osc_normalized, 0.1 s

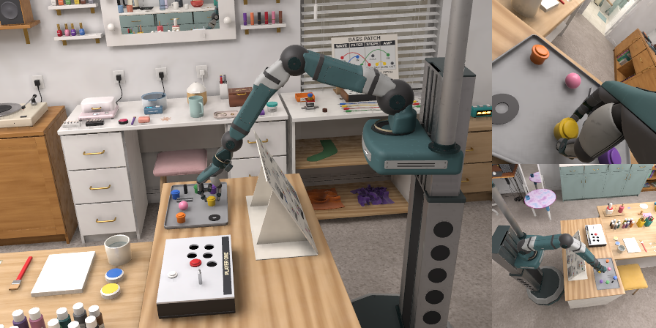R 687 -14 33, -12 0 -99, 99 -4 -12, 16, tips 15 24 124, 15 67 125, 7 44 70. Base. Camera 365 1611 899, 11 -91 -41, -99 -9 -5

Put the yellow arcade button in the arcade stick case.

[0.000, 0.000, 0.031, 0.000, 0.000, 0.000, 0.97, 0.000, 0.000, 0.000, 0.000, 0.000, 0.000, 0.000, 0.000, -0.010, 0.000, 0.000, 0.000]
